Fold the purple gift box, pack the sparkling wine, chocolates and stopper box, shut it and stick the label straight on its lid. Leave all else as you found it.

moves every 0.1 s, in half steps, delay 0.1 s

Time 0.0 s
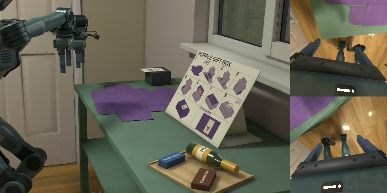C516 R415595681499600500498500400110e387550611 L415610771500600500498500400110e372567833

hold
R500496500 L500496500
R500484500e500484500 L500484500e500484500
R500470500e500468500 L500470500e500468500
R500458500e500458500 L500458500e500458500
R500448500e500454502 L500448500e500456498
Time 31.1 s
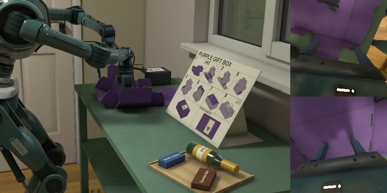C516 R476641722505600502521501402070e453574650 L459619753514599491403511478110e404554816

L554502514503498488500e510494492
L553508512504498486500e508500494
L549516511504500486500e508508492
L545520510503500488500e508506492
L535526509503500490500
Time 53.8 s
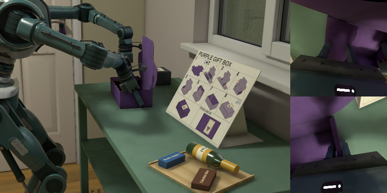C516 R493638700545589506522496403019e451570626 L474621751503600499524499403058e418549802

L493506519
L494506517503500503519
L494506517498500501500
L495508513494502500500
L497512510485500496500
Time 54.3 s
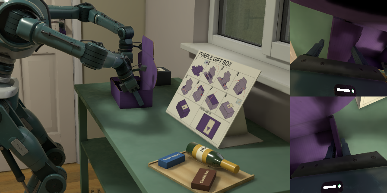C516 R493638700545589506522496403019e451570626 L473621755500600501524501403088e417549803

L498518506475500493500
L499520504469500494500
L500520500469500494488
L502518494473500493500
L502514494479500494482
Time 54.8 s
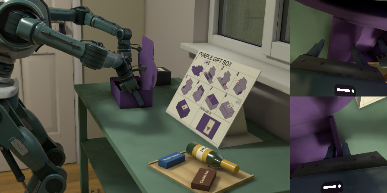C516 R493638700545589506522496403019e451570626 L473624754507596474523474406079e409556812

L502512494486500496500
L502510492494500498486
L504508486501500502500
L504504486508500502494
L504502493517500505500e526482478
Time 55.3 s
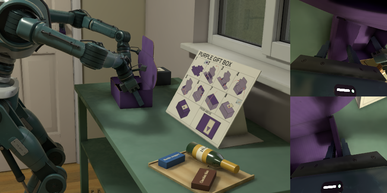C516 R493638700545589506522496403019e451570626 L473625751508594467522466409051e409558812

L503506495523500506500e532478471
L503510497527500507500
L502516501528500505491
L507522504530500495500
L513528507531498485487
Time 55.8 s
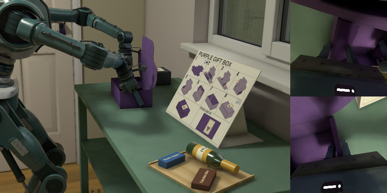C516 R493638700545589506522496403019e451570625 L474628750504599489523489403042e417553803

L513530514523498475500
L513530512513500466481
L514528516507500465500
L514526516507500467490e488510513
L515532521512500470490e495512505
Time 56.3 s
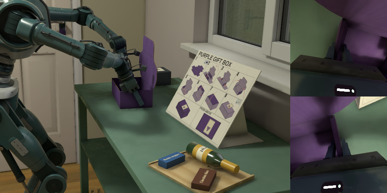C516 R493638700545589506522496402019e451570625 L477631753530595505523498403021e415553806

L517536521518498472490e501518496
L513538520515496481490e504522491
L508538517510496492491
L507538512508496500493
L504530509506496502495
